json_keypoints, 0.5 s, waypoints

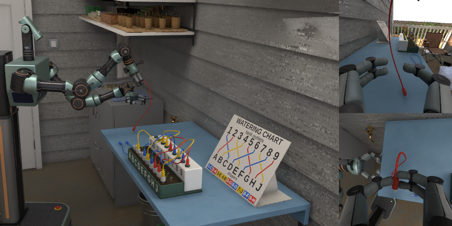R 701 -95 317, 34 31 -89, 47 -88 -13, 6, tips 0 -13 128, 12 10 130, -12 11 130. L 700 11 176, 41 -90 -14, -91 -42 0, 28, tips 0 23 130, 12 -22 131, -12 -22 131. Base. Camera 793 -2464 842, 4 96 -28, 100 -3 2
{"right": {"points": [660.6, -132.1, 423.2, 695.2, -83.5, 318.3, 707.3, -106.3, 315.0], "thumb": [0.0, -12.5, 128.2], "index": [11.5, 10.0, 129.8], "middle": [-11.5, 11.2, 130.1]}, "left": {"points": [650.3, 118.6, 192.8, 677.8, 0.5, 176.0, 721.7, 20.6, 176.1], "thumb": [0.0, 23.3, 129.8], "index": [11.5, -22.0, 130.6], "middle": [-11.5, -22.0, 130.6]}, "base": [0.0, 0.0, 0.000]}

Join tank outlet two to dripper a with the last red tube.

{"right": {"points": [634.3, -153.0, 540.5, 693.9, -92.5, 455.0, 705.8, -108.5, 454.4], "thumb": [0.0, -0.5, 121.0], "index": [11.5, 0.8, 124.7], "middle": [-11.5, -0.5, 124.0]}, "left": {"points": [650.0, 118.5, 192.9, 677.6, 0.4, 176.1, 721.5, 20.5, 176.2], "index": [11.5, -22.7, 130.8], "middle": [-11.5, -22.6, 130.7]}}
